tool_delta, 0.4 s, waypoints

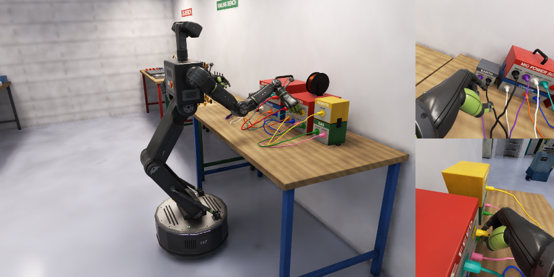R 539 515 1801, 52 85 12, 22 0 -98, 1, tips 12 37 124, 15 62 126, 6 46 63, -10 43 55, -22 42 50. L 132 431 2334, 62 63 -47, -61 1 -79, 18, tips 15 -23 124, 16 -70 125, 6 -43 74, -10 -40 66, -22 -39 59. Base. Camera 1457, -2 34 94, 100 5 0

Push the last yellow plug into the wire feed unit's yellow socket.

R508493504501500499499t508534482i508462479m500500500r500500500l500500500 L500501499500500500501t500500500i500500500m500500500r500500500l500500499 B500500499
